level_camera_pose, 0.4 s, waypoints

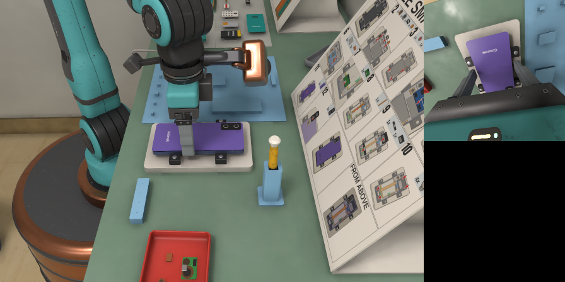R -56 463 554, 1 100 1, 1 -1 100, 82. Camera 1364, -2 66 75, 100 3 0
R486616388501600501501499600082

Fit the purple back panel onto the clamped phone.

R487614388500600500501500600082
